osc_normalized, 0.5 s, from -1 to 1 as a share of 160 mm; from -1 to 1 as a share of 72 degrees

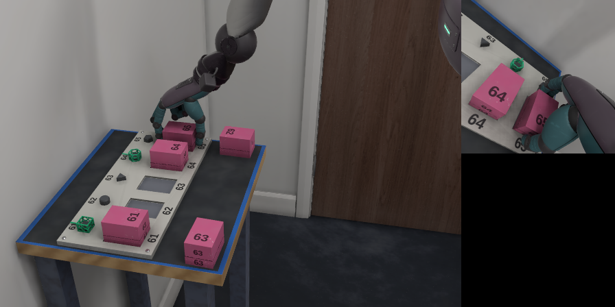R 591 -139 15, 0 0 -100, 100 1 0, 59, tips 15 9 125, 24 83 126, 6 83 125, -10 43 56, -22 42 51. Base. Camera 260 761 572, 21 -82 -53, -97 -24 -1

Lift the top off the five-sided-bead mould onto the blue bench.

[0.017, 0.006, 0.117, 0.000, 0.000, 0.000, -0.33, 0.002, -0.001, 0.001, 0.001, 0.010, 0.004, 0.001, 0.004, 0.000, 0.003, -0.014, 0.067, 0.003, -0.013, 0.047, 0.000, 0.000, 0.000]
